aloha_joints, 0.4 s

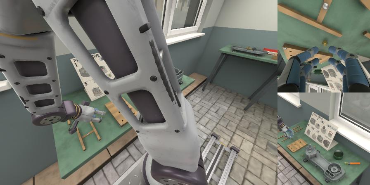R joints -36 20 132 -52 46 50, 698 104 56, 28 -50 -82, 87 49 0, 26, tips 18 -21 146, 18 21 146, -18 21 147, -18 -21 147. Torso joints 328. Base. Head -39 40. Camera 303 136 490, 59 -48 -64, -63 -77 0
[-0.623, 0.345, 2.305, -0.913, 0.806, 0.867, 0.20, 0.018, -0.021, 0.146, 0.018, 0.021, 0.146, -0.018, 0.021, 0.147, -0.018, -0.021, 0.147, 0.328, 0.000, 0.000, 0.000, -0.685, 0.699]

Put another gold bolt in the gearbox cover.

[-0.615, 0.362, 2.307, -0.931, 0.790, 0.886, 0.19, 0.018, -0.020, 0.146, 0.018, 0.020, 0.146, -0.018, 0.020, 0.147, -0.018, -0.020, 0.147, 0.328, 0.000, 0.000, 0.000, -0.685, 0.699]
